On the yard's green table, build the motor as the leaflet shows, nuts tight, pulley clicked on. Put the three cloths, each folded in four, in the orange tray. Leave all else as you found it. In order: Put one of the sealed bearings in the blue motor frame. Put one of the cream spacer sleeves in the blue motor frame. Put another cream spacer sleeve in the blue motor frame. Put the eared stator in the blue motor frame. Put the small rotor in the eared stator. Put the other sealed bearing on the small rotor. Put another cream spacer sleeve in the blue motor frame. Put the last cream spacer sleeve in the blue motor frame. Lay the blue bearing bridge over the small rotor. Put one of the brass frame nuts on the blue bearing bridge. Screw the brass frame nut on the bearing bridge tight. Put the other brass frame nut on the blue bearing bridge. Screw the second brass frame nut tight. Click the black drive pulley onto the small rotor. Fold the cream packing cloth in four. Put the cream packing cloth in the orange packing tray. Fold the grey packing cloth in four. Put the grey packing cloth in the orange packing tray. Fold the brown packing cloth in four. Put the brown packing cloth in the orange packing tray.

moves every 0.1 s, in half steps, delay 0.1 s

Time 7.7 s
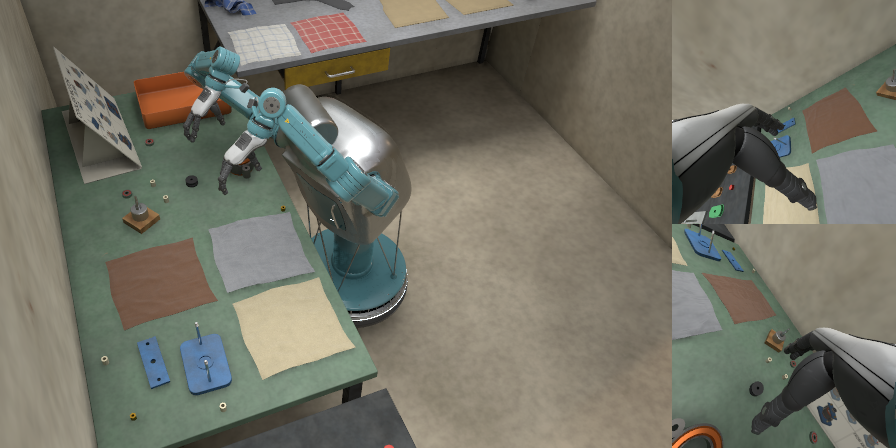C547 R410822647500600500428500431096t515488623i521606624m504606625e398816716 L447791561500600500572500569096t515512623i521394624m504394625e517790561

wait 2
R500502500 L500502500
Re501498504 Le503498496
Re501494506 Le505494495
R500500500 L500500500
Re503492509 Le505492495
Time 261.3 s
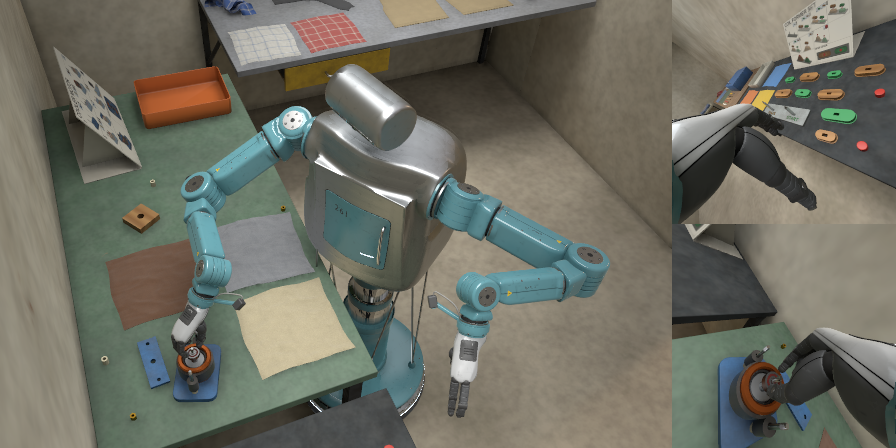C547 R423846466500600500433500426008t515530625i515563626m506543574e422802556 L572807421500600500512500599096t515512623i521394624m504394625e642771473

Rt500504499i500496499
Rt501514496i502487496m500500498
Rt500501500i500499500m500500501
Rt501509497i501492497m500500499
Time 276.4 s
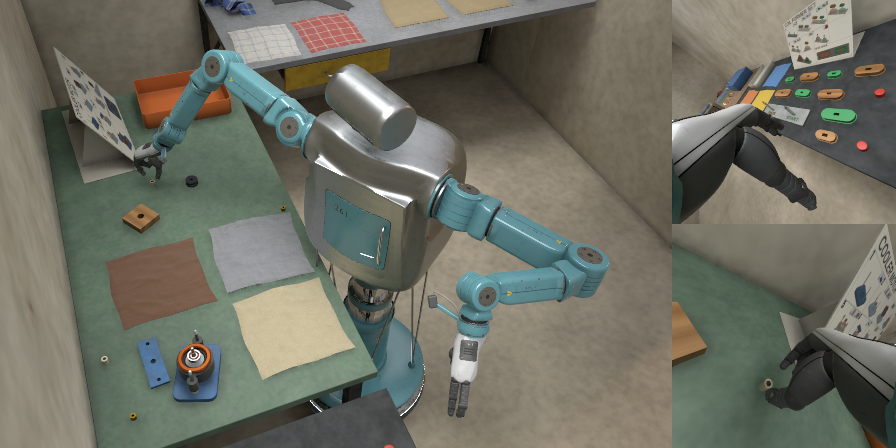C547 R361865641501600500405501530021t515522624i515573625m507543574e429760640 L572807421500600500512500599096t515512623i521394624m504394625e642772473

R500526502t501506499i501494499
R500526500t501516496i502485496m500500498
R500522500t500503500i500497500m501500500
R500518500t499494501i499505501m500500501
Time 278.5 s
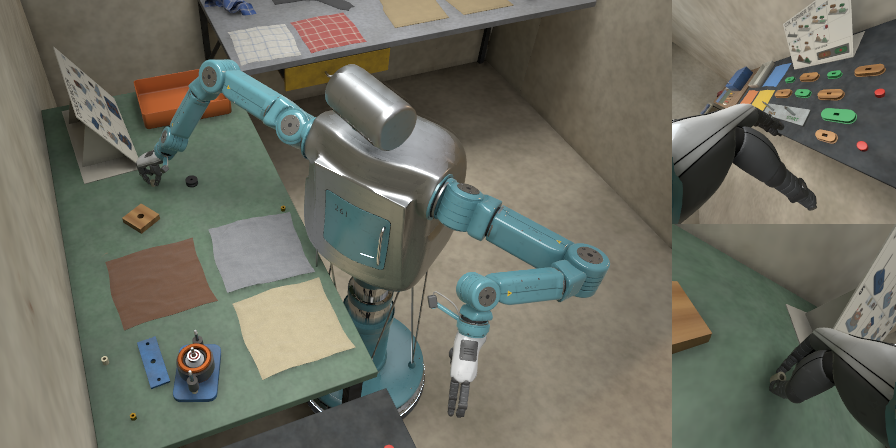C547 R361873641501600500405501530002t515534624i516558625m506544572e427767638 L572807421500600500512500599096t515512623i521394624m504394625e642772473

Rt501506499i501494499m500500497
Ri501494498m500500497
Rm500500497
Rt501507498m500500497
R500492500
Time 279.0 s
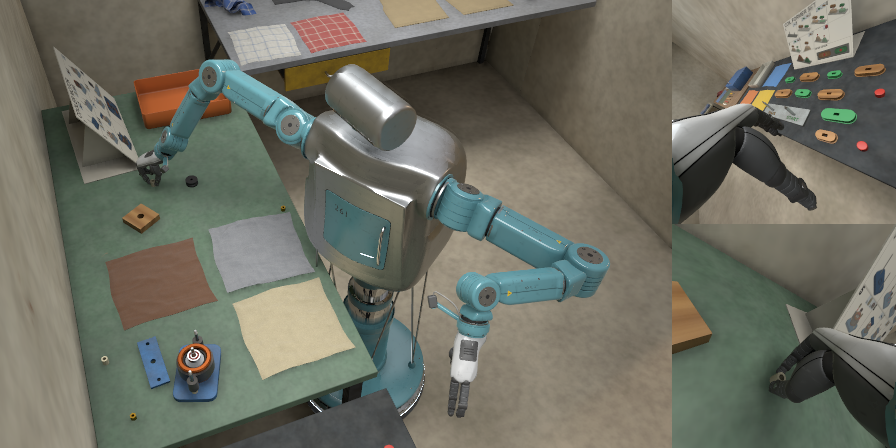C547 R361873641500600500405501530003t515533625i516559625m506544567e427767638 L572807421500600500512500599096t515512623i521394624m504394625e642772473

R500480500500502500500
R502468500
R502458498
R503448492500502500500
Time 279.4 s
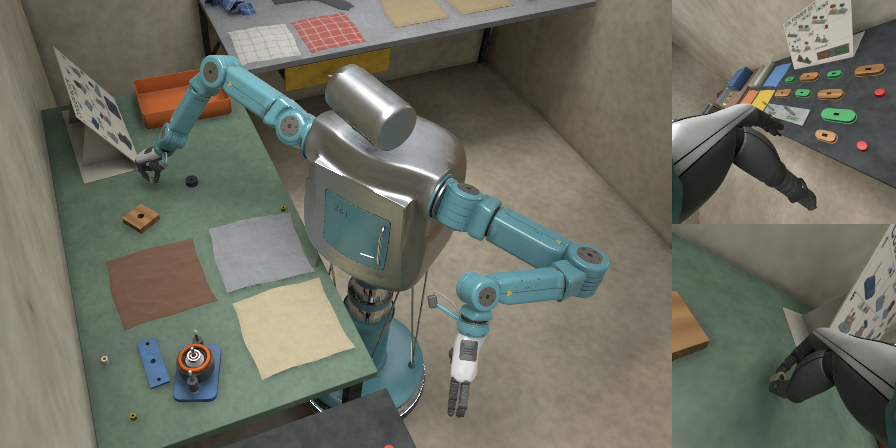C547 R361867641500600500405500531003t515533624i516559625m506544566e429762640 L572807421500600500512500599096t515512623i521394624m504394625e642772473

R507440483
R516436464500504500500
R522438449500504500500
R528448436500504500500
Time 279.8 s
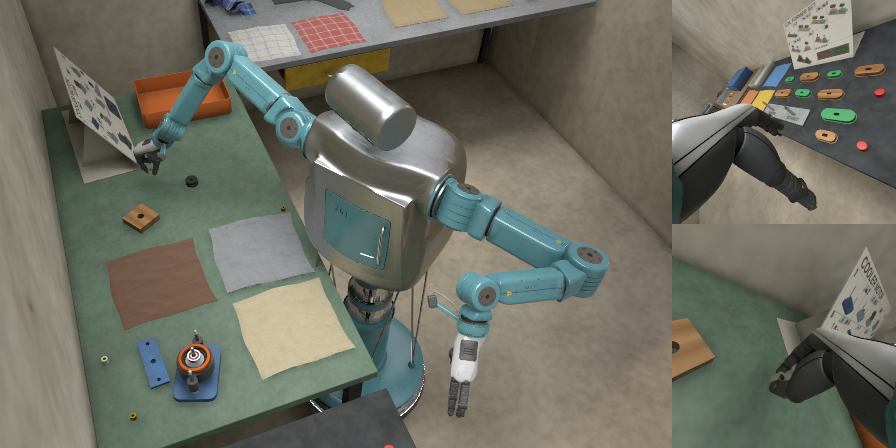C547 R364855635500600500406500533003t515533624i516559625m506544566e432754641 L572807421500600500512500599096t515512623i521394624m504394625e642772473

R532458428t502509498i501492498m500501498
R532464424500502500500t502510497i501491497
R533466422500504500500t502511497i502489497m500501498
R533466422t502510497i502490497
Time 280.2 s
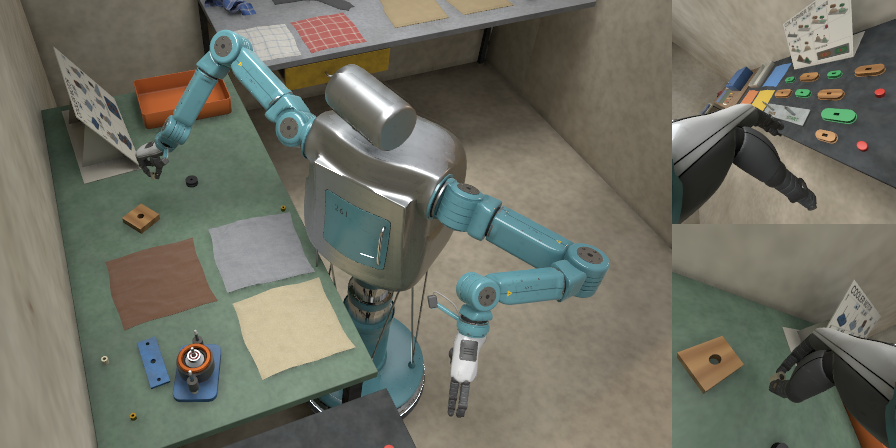C547 R371845618500600500407499536003t515534624i516559626m506545564e436747642 L572807421500600500512500599096t515512623i521394624m504394625e642772473

R533466422498504498500t501508498i501492498m500500499
R533468422498504498500t501510497i501491497
R533470422500504500500t501508497i501492497
R533474420t501507498i501493498
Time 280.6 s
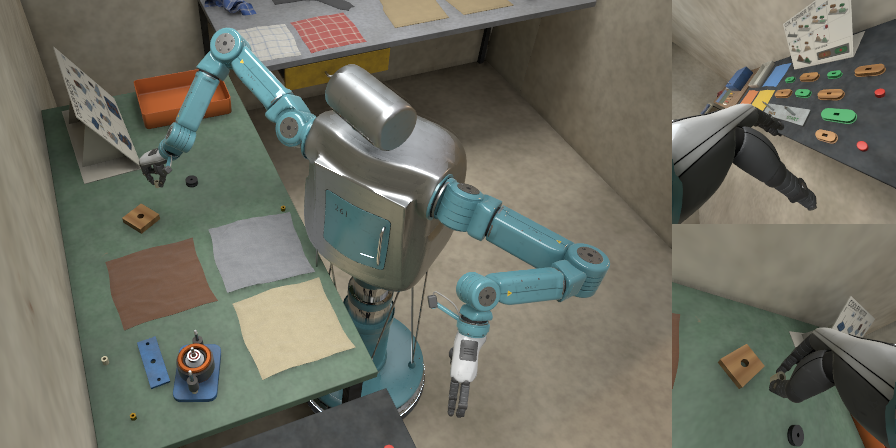C547 R378838601500600500408500538003t515534624i516559626m506545563e435747641 L572807421500600500512500599096t515512623i521394624m504394625e642772473

R533480418500504500500t502506498i501494498
R534486416m500500501
R534492416500504500500
R534496416
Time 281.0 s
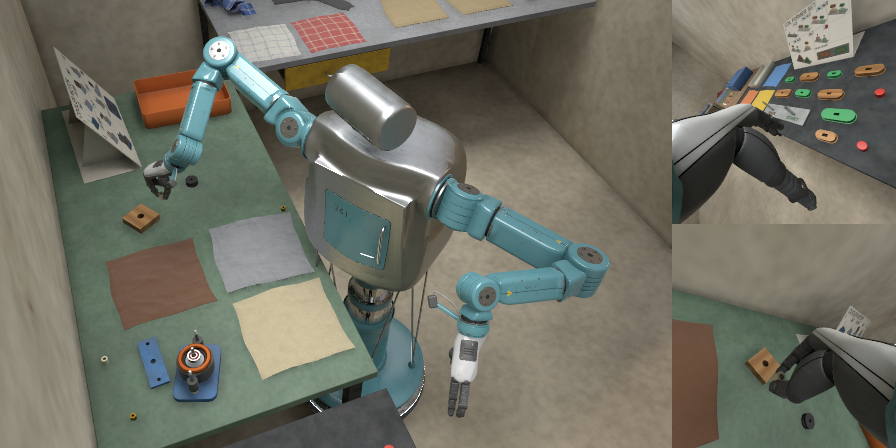C547 R386834584499600500409499541004t516533624i516559626m506545564e428755637 L572807421500600500512500599096t515512623i521394624m504394625e642772473

R533500418500504498500t501507498i501493498
R530502426i501494498m500499501
R527502433500502500500
R521500445
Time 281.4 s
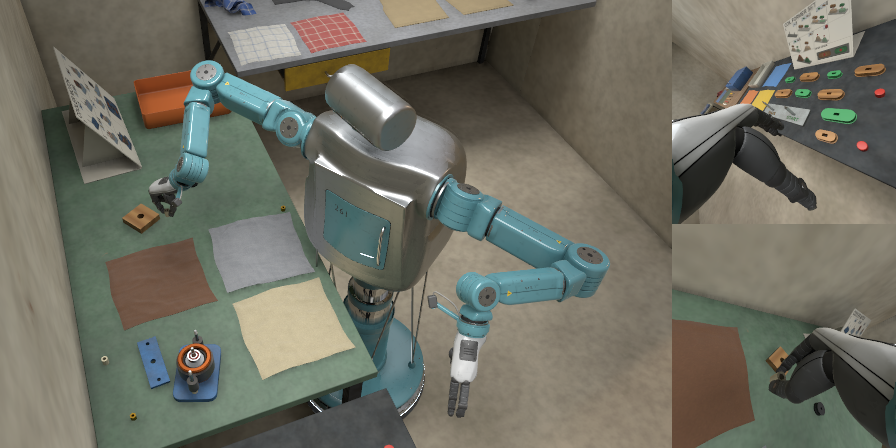C547 R392834568500600501410500543003t516533624i516559625m506544565e419770628 L572807421500600500512500599096t515512623i521394624m504394625e642772473

R517500456500502500500
R513500468
R510500475
R504500486
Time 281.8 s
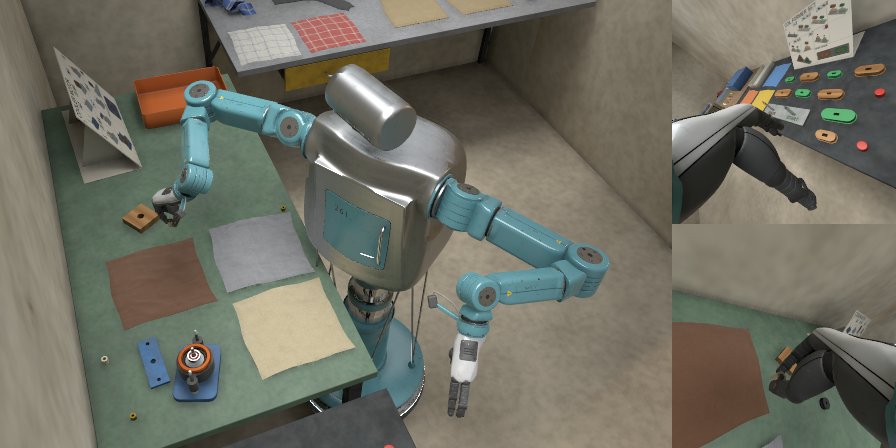C547 R395834560500600501410500543003t516533624i516559625m506544565e416777622 L572807421500600500512500599096t515512623i521394624m504394625e642772473

hold
hold
hold
B500500503
B500500513
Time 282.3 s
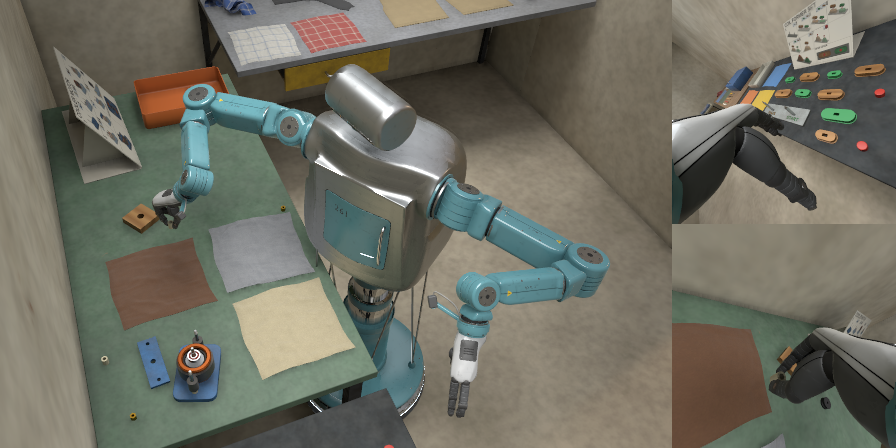C547 R396834559500600501410500543003t516533624i516559625m506544565e416779621 L572807421500600500512500599096t515512623i521394624m504394625e642772473

B500500526
B500500539
B500500551
B500500560
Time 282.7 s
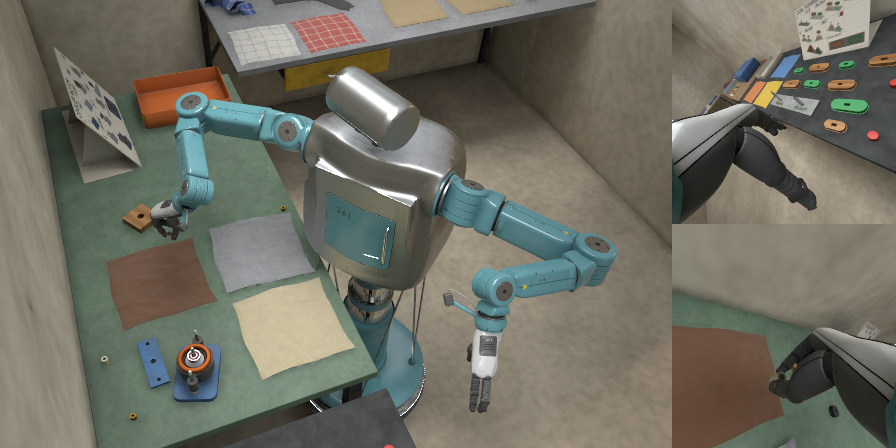C547 R397834546500600501406500535003t516533624i516559625m506544565e412779611 L585807425500600500503500600096t515512623i521394624m504394625e649772481

B500500567
B500500571
B500500573
B500500571
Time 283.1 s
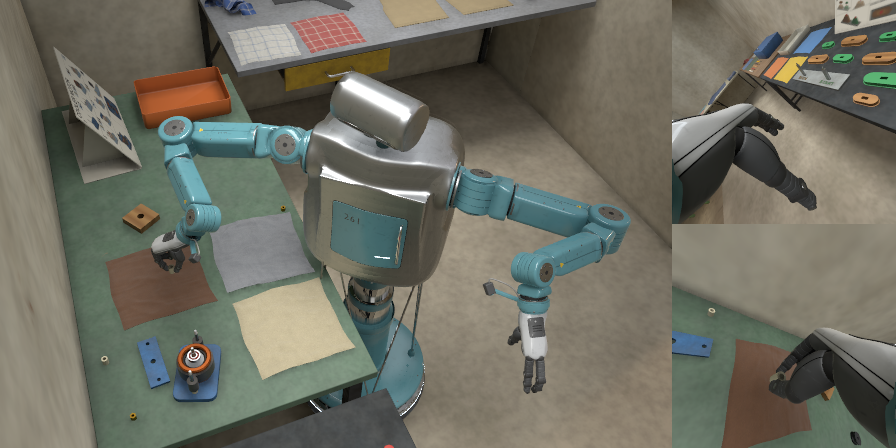C547 R405834512500600501401500512003t516533624i516559625m506544565e404779576 L617807439500600500479500598096t515512623i521394624m504394625e667772511

B500500567
B500500561
R500500500498500500500 B500500552
B500500541
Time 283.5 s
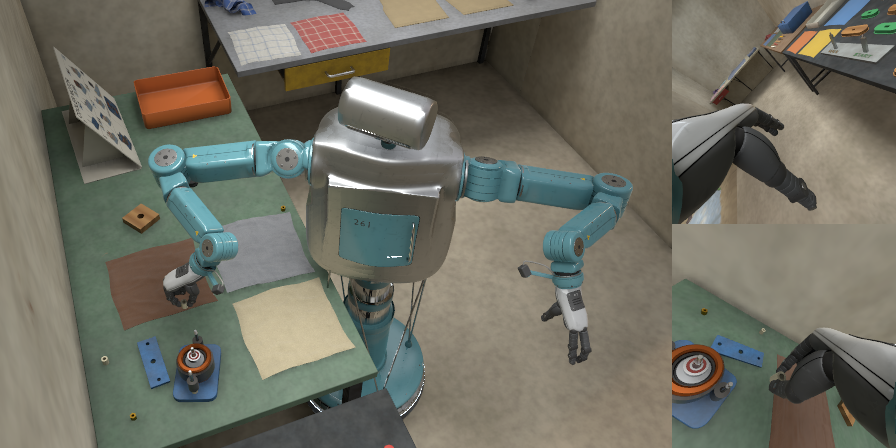C547 R418834487500600500400500493003t516533624i516559625m506544565e405779550 L640807456500600500461500592096t515512623i521394624m504394625e675772536

B500500528
B500500515
hold
hold
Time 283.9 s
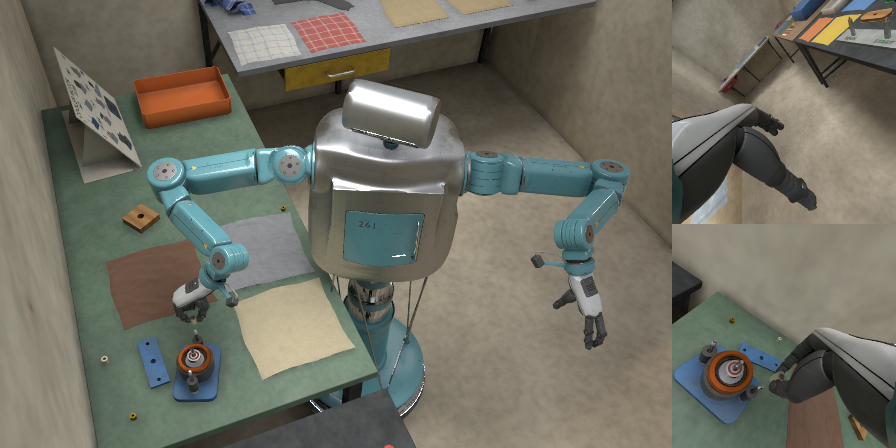C547 R423834480500600500401500487003t516533624i516559625m506544565e406779543 L646807462500600500456500590096t515512623i521394624m504394625e676772544

hold
hold
hold
R500508502
R498516502
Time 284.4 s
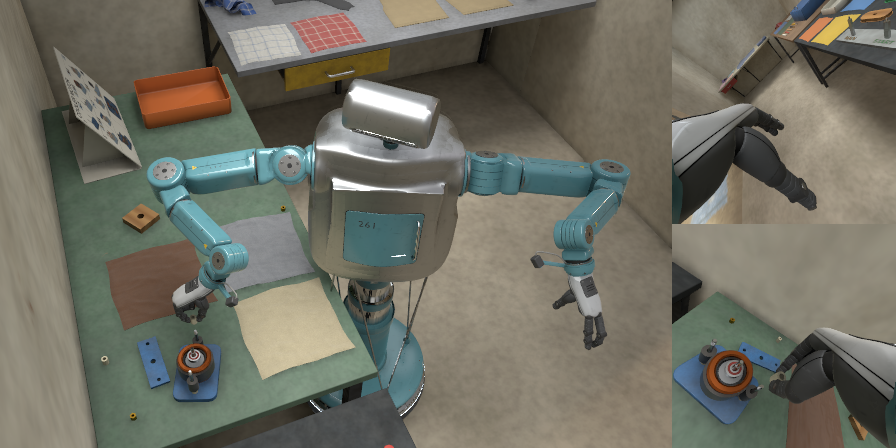C547 R423834481500600500401500487003t516533624i516559625m506544565e406779543 L645807462500600500456500590096t515512623i521394624m504394625e676772544

R497524504
R497530504
R498530502
R500528500
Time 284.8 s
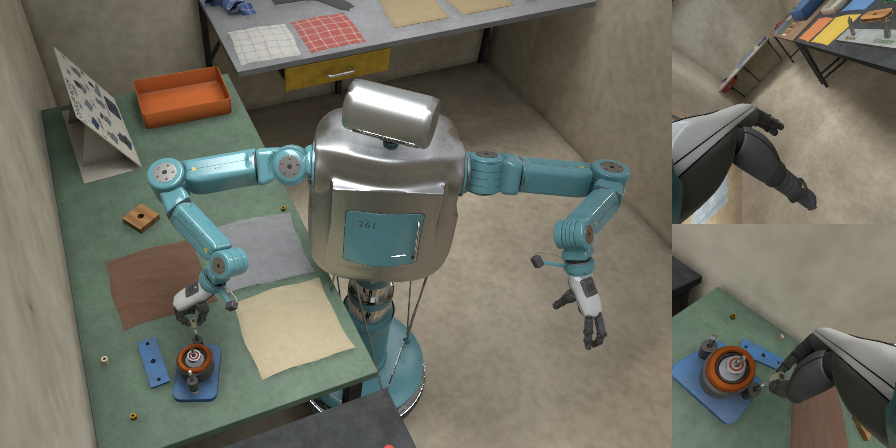C547 R422840481500600500401500487003t516533624i516559625m506544565e406780544 L645807462500600500456500590096t515512623i521394624m504394625e676772544

R500522500
R500514500
R500506500
hold
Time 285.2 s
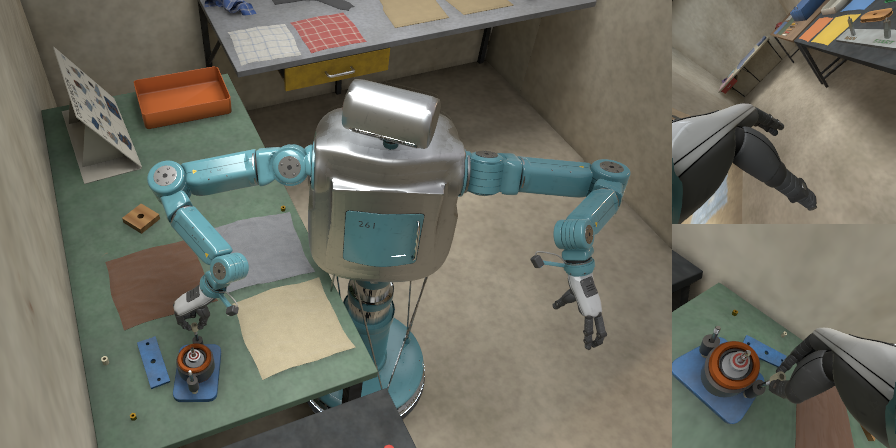C547 R422844481500600500401500487003t516533624i516559625m506544565e406781543 L645807462500600500456500590096t515512623i521394624m504394625e676772544

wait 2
R502502500
R502502498
R502504498
R500504498
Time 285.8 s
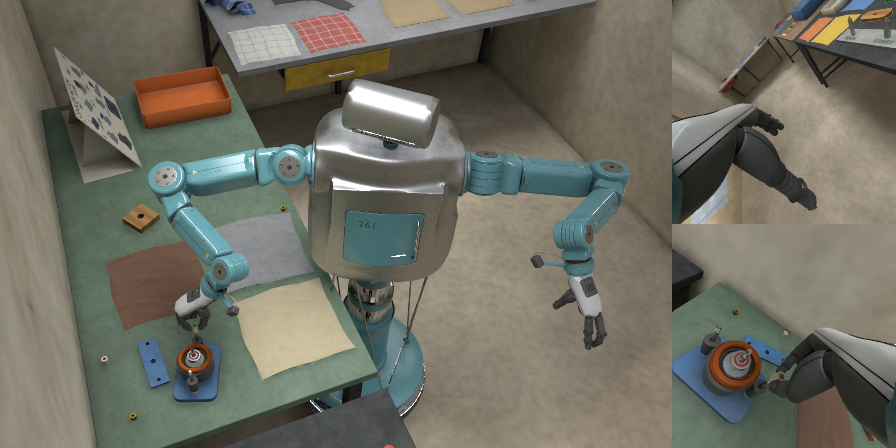C547 R422844481500600500401500487003t516533624i516559625m506544565e406782543 L645807462500600500456500590096t515512623i521394624m504394625e676772544

R500506500
R500508500
R500512500
R500500500i501492498
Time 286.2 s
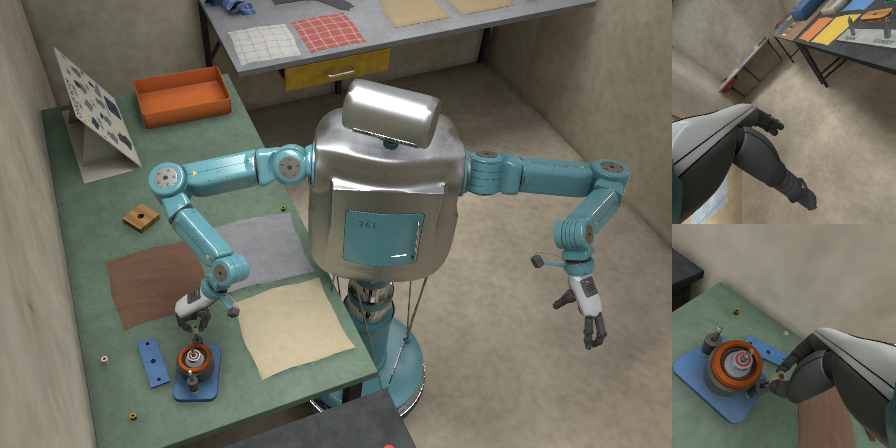C547 R422846481500600500401500487003t516534624i516559625m506544565e406783542 L645807462500600500456500590096t515512623i521394624m504394625e676772544

Rt501508498m500501499
Rm500501498
Ri501491497
hold
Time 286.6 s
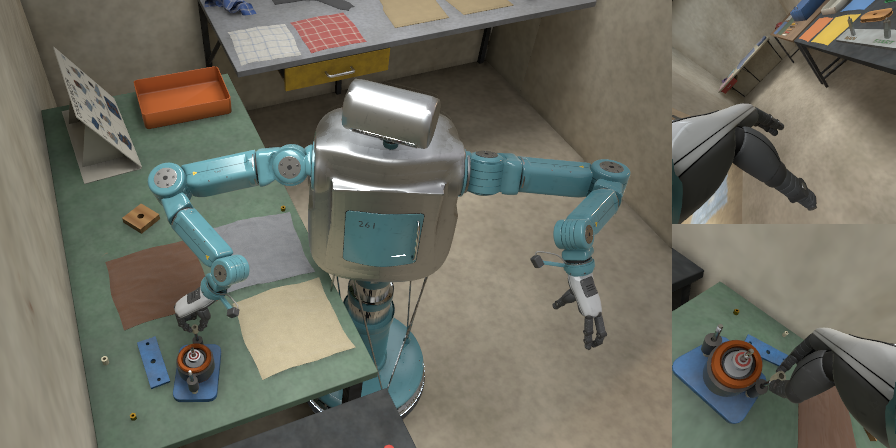C547 R422845481500600500401500487003t515534624i516560626m506545563e406782543 L645807462500600500456500590096t515512623i521394624m504394625e676772544

hold
Rt501506499i501493498
R500500502m500500501
hold
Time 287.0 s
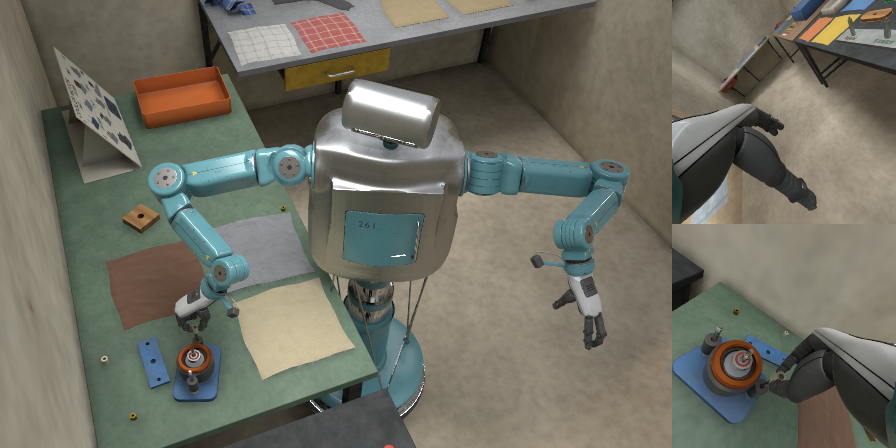C547 R422845481500600500401500487004t515533624i516559626m506545563e406782543 L645807462500600500456500590096t515512623i521394624m504394625e676772544

R502502502
R502506500
R500508500
R500510500
